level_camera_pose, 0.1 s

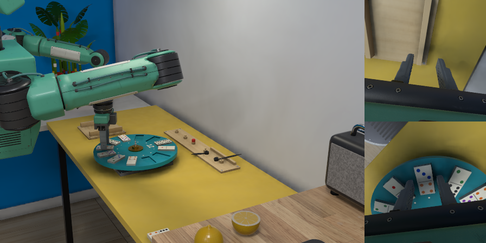R -276 636 1564, 0 100 0, 2 0 100, 42. L -347 617 1941, 0 100 0, -46 0 89, 42. Base. Camera 1461, 0 33 94, 100 0 0
R431659641500600500502500600042 L413654735500600500454500589042 B500500500

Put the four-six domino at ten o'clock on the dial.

R433655635500600500500500600042
